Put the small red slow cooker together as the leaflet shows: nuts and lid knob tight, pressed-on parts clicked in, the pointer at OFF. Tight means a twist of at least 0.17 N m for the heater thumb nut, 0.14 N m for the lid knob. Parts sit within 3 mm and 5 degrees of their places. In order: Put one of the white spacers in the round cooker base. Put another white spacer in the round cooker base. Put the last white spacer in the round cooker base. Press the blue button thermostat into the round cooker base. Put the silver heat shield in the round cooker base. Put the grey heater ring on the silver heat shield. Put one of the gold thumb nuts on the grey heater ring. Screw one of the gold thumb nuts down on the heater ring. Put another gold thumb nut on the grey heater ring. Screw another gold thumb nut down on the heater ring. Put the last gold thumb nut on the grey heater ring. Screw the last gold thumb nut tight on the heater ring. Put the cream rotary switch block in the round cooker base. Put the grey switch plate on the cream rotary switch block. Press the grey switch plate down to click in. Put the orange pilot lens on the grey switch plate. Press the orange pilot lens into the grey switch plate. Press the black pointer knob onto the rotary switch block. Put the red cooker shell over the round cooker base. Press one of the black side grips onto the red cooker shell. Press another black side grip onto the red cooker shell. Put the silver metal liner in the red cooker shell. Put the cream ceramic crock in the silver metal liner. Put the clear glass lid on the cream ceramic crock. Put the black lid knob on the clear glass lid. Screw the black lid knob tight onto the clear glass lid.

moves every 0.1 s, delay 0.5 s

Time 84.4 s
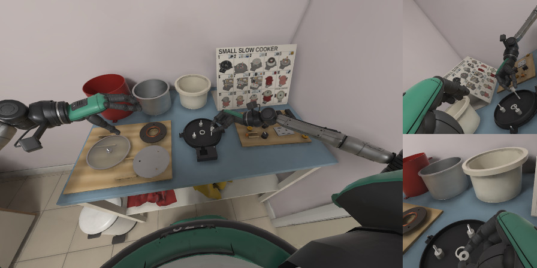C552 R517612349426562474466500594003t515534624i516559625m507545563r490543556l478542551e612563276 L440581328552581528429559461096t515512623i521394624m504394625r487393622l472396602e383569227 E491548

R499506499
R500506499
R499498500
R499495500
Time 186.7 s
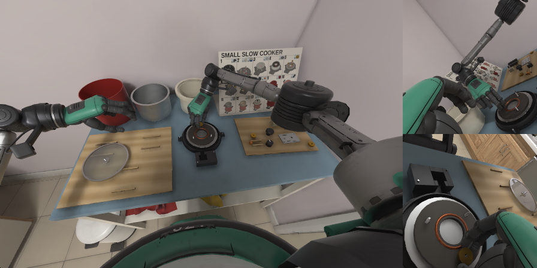C552 R502615359500600501434501425020t515530625i524565626m506565625r490540566l479539560e557551311 L442580323551582528428558462046t515484625i524423625m506423625r490460566l479461560e396586227 E491548

R501500500501545500500t502509497m500494498r500500497
R502500499501553501500t501510497i499492498r500500497l501501497
R502501499501554501500t501512496r500500497e551493485
R501501499501548501500t501513496i499491498m500494498r500500497l500500498
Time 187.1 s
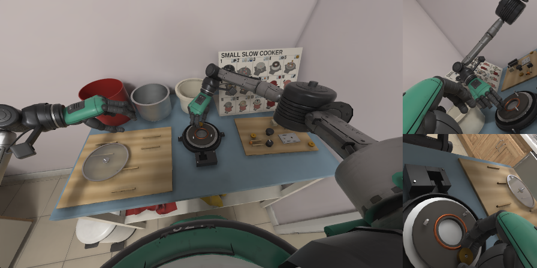C552 R502615359501600501428501431018t514532624i524565625m506565625r490540564l479539558e561551311 L442580323551582528428558462046t515484625i524423625m506423625r490460566l479461560e396586226 E491548

R501501499501541501500t502514496i498490498m499493498r500501497l500500498
R501501498501537501500l500500498
R500501498500536500500r500501498l500501498
R500501499500536500500
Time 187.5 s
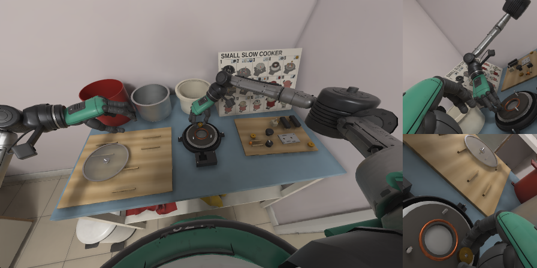C552 R502615359502600501400502496017t515532624i524565625m506564625r490540561l479540555e583550306 L442580323551582528428558462046t515484625i524423625m506423625r490460566l479461560e396586227 E491548

R500501499501537500500r499501498l500501499
R500501499501542500500
R500501499501546500500
R500500499501550500500
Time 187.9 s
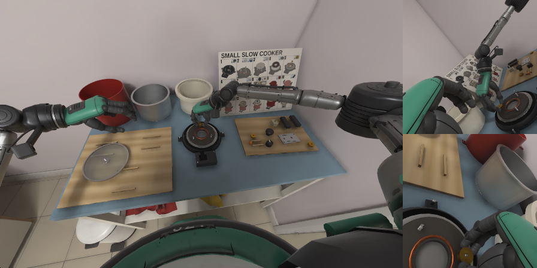C552 R502615359501600501414501551017t514532624i524564626m505564625r490541558l479540552e591545303 L442580323551581528428558462046t515484625i524423625m506423625r490460566l479461560e396586227 E491548

R500500500500554500500e467514511
R500501500500555500500
R499500500501555499500e452514511
R499500500500556499500
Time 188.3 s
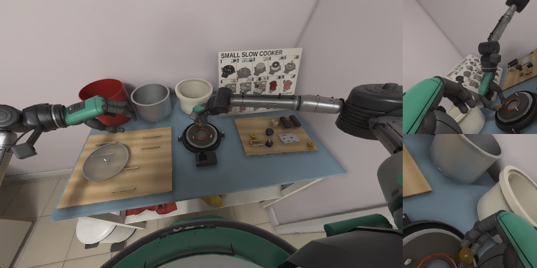C552 R502615358500600501458499591017t514532624i524564626m505564625r490542556l478541551e589549304 L442580323551582528428558462046t515484625i524423625m506423625r490460566l479461560e396586227 E491548

R499500500500556499500e447513505
R499500500500556499500e447508502
R499500499499555499500e449496502
R500500498499539499500e464489502
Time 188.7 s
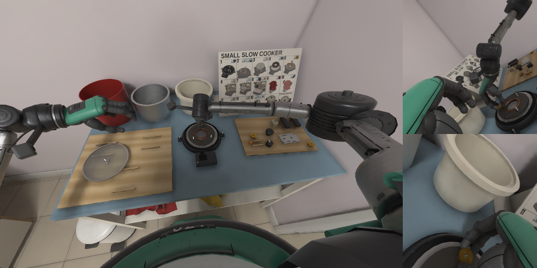C552 R502615358499600502536499593017t514532624i524564626m505563625r490542556l478541551e574555308 L442580323551582528428558462046t515484625i524423625m506423625r490460566l479461560e396586227 E491548

R500500498499517499500
Rt503514496m501495498r500501499l500501499
Rt502510498i499494498m501497499
R500500499
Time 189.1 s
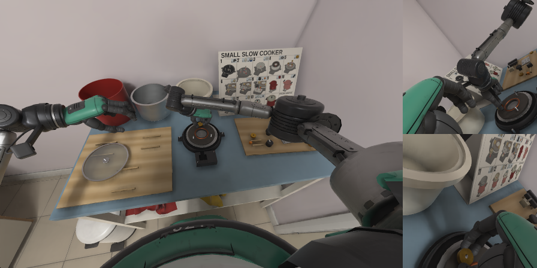C552 R501615358500600502593499537017t514532624i524564626m505563625r490542556l478541551e552558309 L442580323551582528428558461046t515484625i524423625m506423625r490460566l479461560e396586227 E491548

R499499500500499500500t500505499i499497499m500499499
R499499501t499500500i499500500m499500500r500499501l500499501
R500499502500498500500t500499500i500501500m499500500
R500499501500497500500t500498500i500501500m500501500
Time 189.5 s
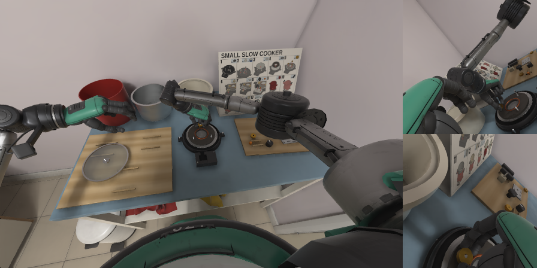C552 R501615358501600502597499522018t515531624i524564626m506563625r490543555l478542551e548556309 L442580323551582528428558462046t515484625i524423625m506423625r490460566l479461560e396586226 E491548

R500499500500482500500t500498500i500502500m500502500
R500499500500460500500t500496500i500504500m500504500
R502499500500448500500t501496500m500504500r500499504l500500502e547488503
R502500499500445499500l501500503
R502500499499445499500i500500499m501500500r500499507l501499503e548483497
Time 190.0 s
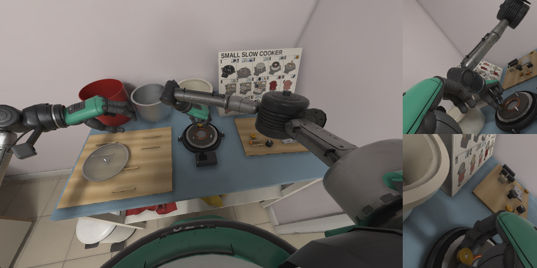C552 R501615359501600501597499525020t514530625i524566626m505565625r490542556l478541551e548556310 L442580323551582528428558462046t515484625i524423625m506423625r490460566l479461560e396586226 E491548

R501500499499445500500l501498505
R501500500499444500500r500500504
R502500500499444500500r500500502l501499504e542486487
R502499500499448501500r500500502
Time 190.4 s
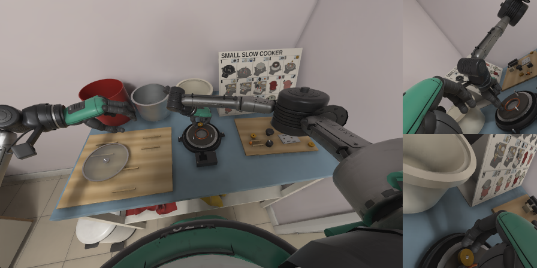C552 R501615359501600502566498575028t514526625i524569626m506569626r490541559l478541553e566552310 L442580323551581528428558462046t515484625i524423625m506423625r490460566l479461560e396586226 E491548

R501499501499453501500l500500501e520484493
R501500501499456500500
R501499502499461501500
R501499502499466501500
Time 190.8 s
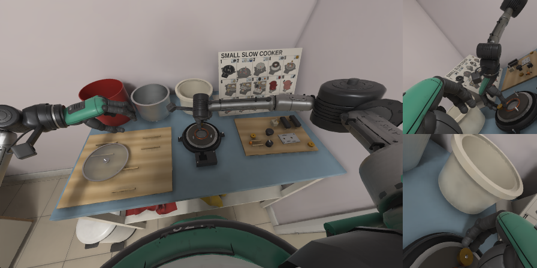C552 R502615358502600501489499599029t515525625i524569625m507569625r490540565l478539558e584545307 L442580323551581528428558462046t515484625i524423625m506423625r490460566l479461560e396586226 E491548

R501499503499468501500
R500499503499467501500
R499499502499464500500e488525502
R499499501500462500500e483532502
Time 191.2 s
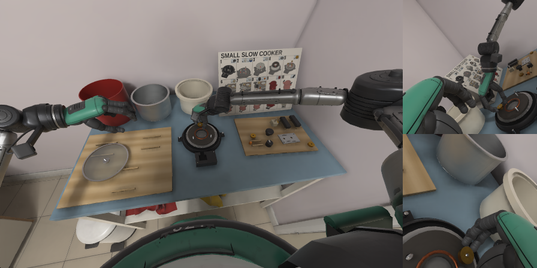C552 R502615358502600501428501569029t515525625i524569625m507569625r490540566l478539559e590540305 L442580323551582528428558462046t515484625i524423625m506423625r490460566l479461560e396586226 E491548

R500500501500457500500
R500500501499449500500
R499500501499445500500
R498500501499446500500
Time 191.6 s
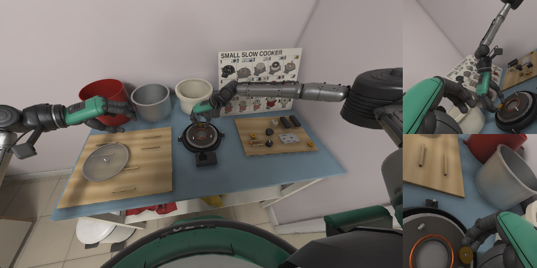C552 R502615359501600501404501526029t515525625i524569625m507569625r490540566l478539559e587545305 L442580323551582528428558461046t515484625i524423625m506423625r490460566l479461560e396586226 E491548

R499499500500463499500
R499498500500484499500
hold
R501500500
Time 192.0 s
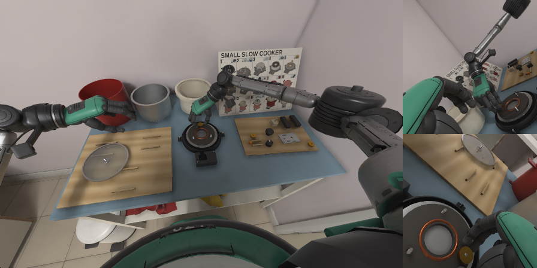C552 R502615359501600501409501459029t515525625i524569625m507569625r490540566l478539559e570552310 L442580323551582528428558462046t515484625i524423625m506423625r490460566l479461560e396586226 E491548

hold
hold
Rt500505500i500497501m500495500
Ri500496501
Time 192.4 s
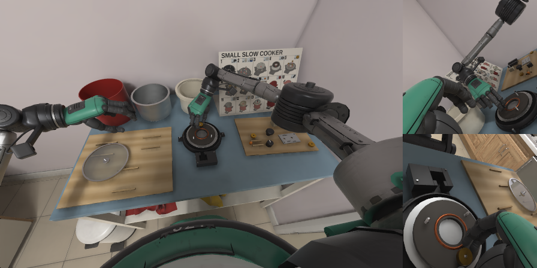C552 R502615359500600500435500424029t515525625i524569625m507569625r490540566l478539559e557551311 L442580323551582528428558461046t515484625i524423625m506423625r490460566l479461560e396586226 E491548

R501500500500501500500t500505500i500495500m500494500
Rt500505500i500493500m500497500
R501500500500502500500t500505500i500498500m500500499
R501500500500503500500t500504499i499497499m500496499
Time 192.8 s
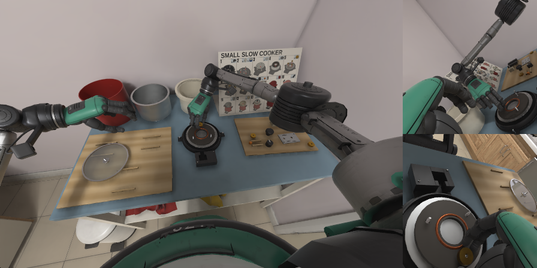C552 R502615359500600501435501424028t515525625i524569625m507569625r490540566l478539559e556551311 L442580323551582528428558461046t515484625i524423625m506423625r490460566l479461560e396586226 E491548

R500500500500505500500t501509497i498494498m499493498r500500498l501501498
R500500500500510500500t502510496m499492497r500500497
R501500500501527500500i499494498r500500497l501500497e538499496
R501500500501545500500t501511497i499493498r500500497l500500498
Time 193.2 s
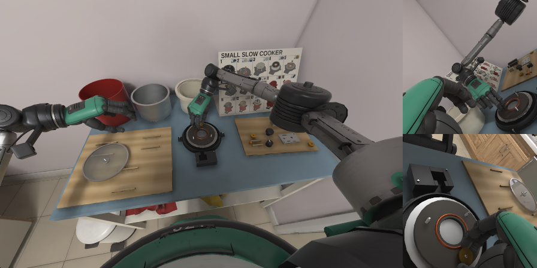C552 R502615359500600501434501425019t515530625i525564626m507565626r490540566l478539559e557551311 L442580323551582528428558462046t515484625i524423625m506423625r490460566l479461560e396586227 E491548

R502500499501553500500t501513497r500500497l500500498
R502500499501554501500t501514496i499492498m500493498r500500497l500500498e552493484
R501501499501548501500t501514495i499491497m500492497r500500497l501501498
R501501499501541501500l501501498
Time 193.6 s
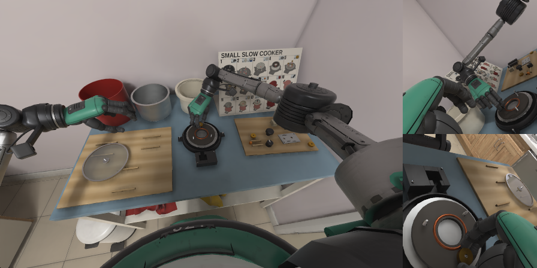C552 R502615359501600501424501434017t515531624i524564626m506563625r490540564l479540558e566552310 L442580323551581528428558462046t515484625i524423625m506423625r490460566l479461560e396586226 E491548

R501501499501537501500r500501497l500501498
R501500499501537501500
R501500498500537500500
R500500498500537500500i498492498r500501499l500501498
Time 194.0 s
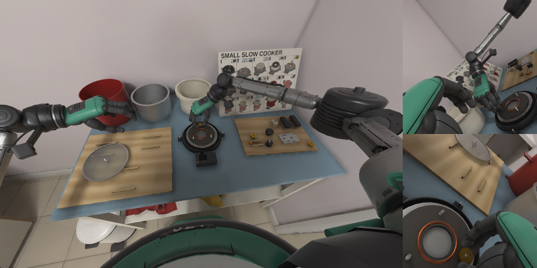C552 R502615359502600501400502505017t515532624i524564626m506564626r490540561l479540555e586549305 L442580323551581528428558462046t515484625i524423625m506423625r490460566l479461560e396586227 E491548

R500500499501541500500
R500500499501546500500
R500500499501550500500r499501499
R499500499501553500500e467514511
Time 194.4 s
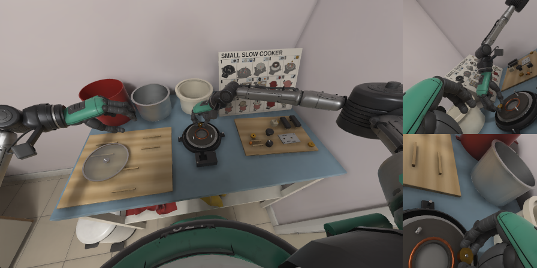C552 R502615359501600501418500557017t515532624i525564625m506564625r490541558l479541552e592546303 L442580323551581528428558462046t515484625i524423625m506423625r490460566l479461560e396586226 E491548

R499500500501555499500
R499499500501556499500
R499499500501556499500e449514508
R499499500500555499500
